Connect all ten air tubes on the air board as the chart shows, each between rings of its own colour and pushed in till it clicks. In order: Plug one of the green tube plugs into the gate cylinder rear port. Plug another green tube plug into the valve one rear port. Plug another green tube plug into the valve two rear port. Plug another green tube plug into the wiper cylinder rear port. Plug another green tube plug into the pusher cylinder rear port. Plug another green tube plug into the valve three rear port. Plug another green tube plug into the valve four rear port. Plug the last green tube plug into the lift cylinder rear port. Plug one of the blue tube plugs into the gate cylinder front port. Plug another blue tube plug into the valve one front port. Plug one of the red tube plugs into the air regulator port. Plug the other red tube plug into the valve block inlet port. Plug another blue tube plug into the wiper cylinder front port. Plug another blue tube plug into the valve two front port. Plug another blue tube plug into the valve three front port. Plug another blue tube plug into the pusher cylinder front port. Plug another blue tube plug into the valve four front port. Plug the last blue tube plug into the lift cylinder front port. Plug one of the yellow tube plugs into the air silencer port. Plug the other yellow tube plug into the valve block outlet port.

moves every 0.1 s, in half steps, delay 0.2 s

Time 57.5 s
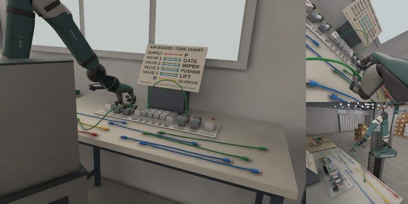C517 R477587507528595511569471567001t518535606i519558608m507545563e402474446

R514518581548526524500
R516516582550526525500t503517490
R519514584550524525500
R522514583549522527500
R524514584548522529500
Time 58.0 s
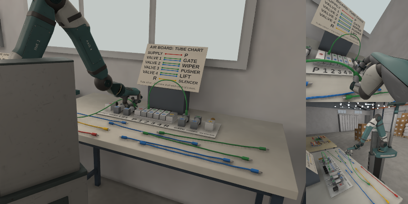C517 R480591528515588545587467536001t518536606i519558608m507545563e416480460

R526514585548520529500
R528516589548520529500
R532518594549518532500
R537522597547516531500
R542526597542514527500
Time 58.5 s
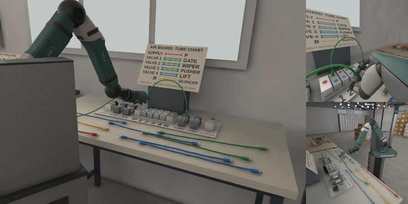C517 R488595553505563578599484507001t518536606i519558608m507545563e427492476

R548530592528508519500
R552532580513504510500
R552530569
R549526558
R541518541501500498500
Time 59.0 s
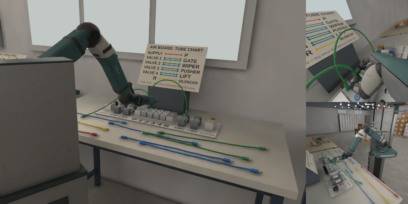C517 R501603579501545589600499499001t518536606i519558608m507545563e436511490

R528512526
R517506510
Rt503515492i503484490
Rt502511494i502488492m500500499
R501498498t502507497i502492495
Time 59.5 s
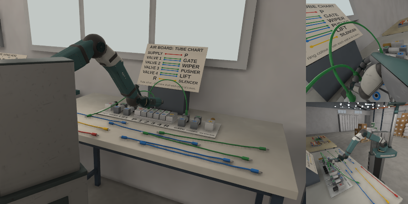C517 R506606584502545589600499499001t518536606i519558608m507545563e439518493

Ri501492495
Ri500491495
hold
hold
hold
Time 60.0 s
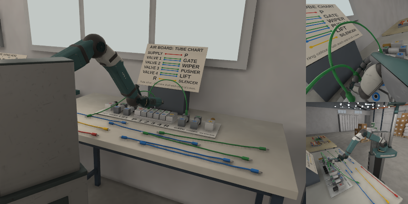C517 R506605584502545589600499499002t519535606i518558608m507545562e439518493

R498504503
R496510507t501509496m500500501
R496516507t501508496i502492495
R496518507
R497516501499500502500
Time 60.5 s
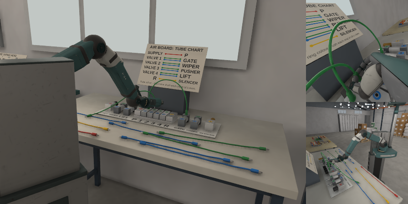C517 R505608585501545589600499499002t519535606i519558608m507545563e439520494

R499512497496500502500
R502508492494502506500
R502506489491502511500t501509496i501489494
R501504494t501511495i501488493
R500504500495500504500t501513494i502486492
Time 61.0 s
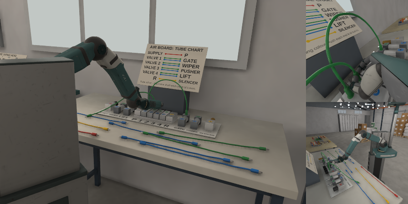C517 R506610585500548588600503498002t519535606i519559608m507545563e439520494

Rt502515492i504484490
Rt502516491i503483489
Rt502517490i501483488
hold
hold
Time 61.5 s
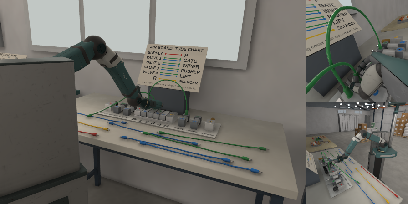C517 R506611585499550587600505498001t518535606i518558608m507545563e439520494

hold
hold
hold
R498508499
R498514499499498497500
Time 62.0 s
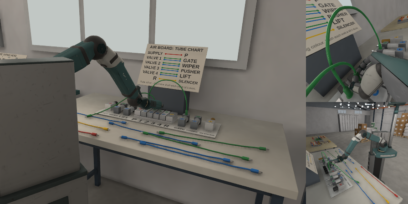C517 R506611585499550587600505498001t518535606i518558608m507545563e439520494

R497518498
R497522498498498499500
R497526498498498499500
R497530498
R496526500497500501500
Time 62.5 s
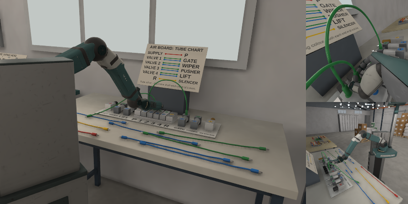C517 R506613585500550587600501499001t521535605i518558608m507545563e440522495

R497518498
R497512498
R497504498
R497498498
R496492500
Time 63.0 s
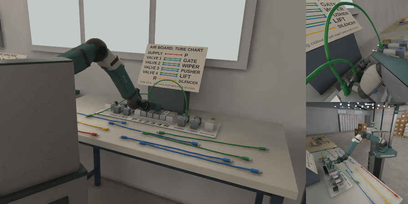C517 R506613585499551586600501500001t521535605i518558608m507545563e440522495

hold
hold
R498494499
hold
hold
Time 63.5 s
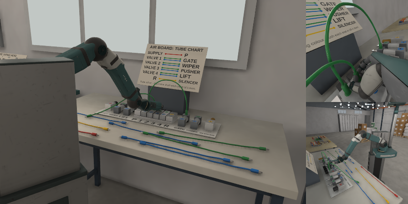C517 R506613585499551586600502500001t519535606i518558609m507545563e440521495

R498498499t501512494i503487492
R498500499t500504498i501496498
R498500499500500500500t500499500i500501500
R499500497t500496500i499503500
R498500487t500495500i499505500
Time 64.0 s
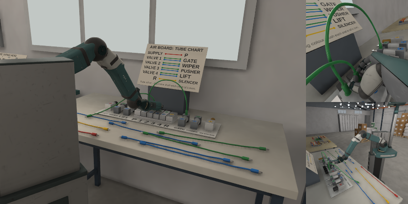C517 R506613585499550586600502500002t519535606i519559609m507545563e440522495

R499496474500502500500
R497488463500504500500t500499500i499503499m500499502
R491480457500504500500t499500500m500498506
R480476451m500498507
R469472446499502502500t499499501m500499507
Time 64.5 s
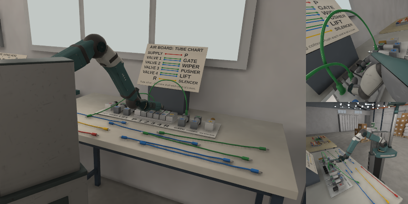C517 R504610576502550586600502497008t519530606i517565608m507544567e439516491

R455470443500502504500m500500505
R441476446497502512500m500501504
R431496479489502533500
R422518516481504551500
R417524529474508559500
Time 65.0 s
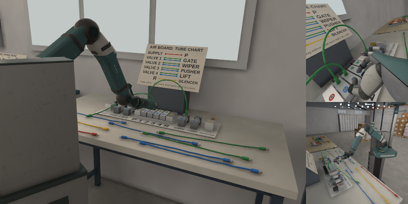C517 R492605564497553585599514494010t518529607i517565608m507544574e432502484

R410520525471512560500i500499500
R406512516466514557500
R402508511461516553500
R399506509457518549500
R397504508453520544500
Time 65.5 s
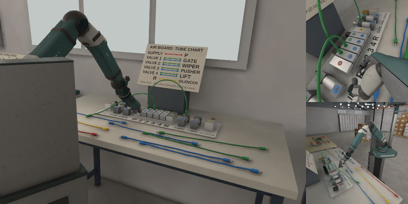C517 R467610569474567570577558473009t518529607i518564608m507544574e422497487

R394502509449520539500
R392502509444520534500
R392502509441520525500
R392500509438520518500
R394498506437518511500
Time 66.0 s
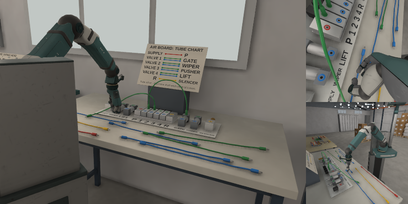C517 R435612570460584536544552427009t518529607i518564608m507544574e414504497

R401500501436514506500
R417510494439514501500
R435524491445512495500
R465538493461508495500
R490544497480506498500
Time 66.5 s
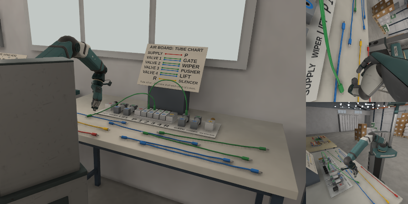C517 R411615568462592493531506405009t518529607i518564608m507544574e404527515

R502530497
R503510499497500501500
hold
R502500501500500500500
hold
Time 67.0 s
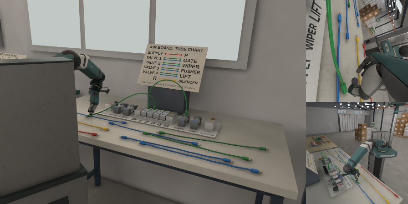C517 R411620567462592488529500404009t518529607i518564608m507544574e404538518

hold
R499488495515500498500
R497474486532500494500
R494462464540500491500
R489458444545500492500
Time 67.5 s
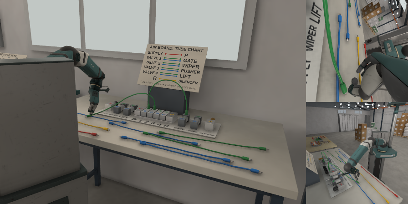C517 R411617566464593499529510405009t518529607i518564608m507544574e403525514

R484464422535500493500
R480476402
R480490402487500502500
R483502413461500507500
R486506431450500510500
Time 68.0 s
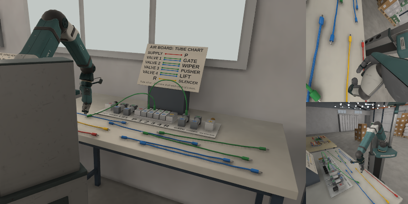C517 R408609546468593519530529409009t518529607i518564608m507544574e400495493

R489502449453500509500
R492500470468500506500
R496500488485500502500
R499500497
hold
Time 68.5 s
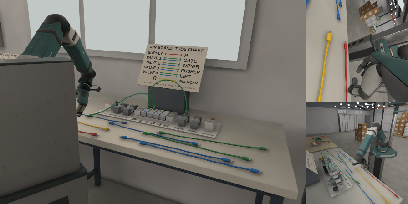C517 R405610533463592489529500404009t518529607i518564608m507544574e400501499

hold
B505500499
B518500499
B534500500
B545500500
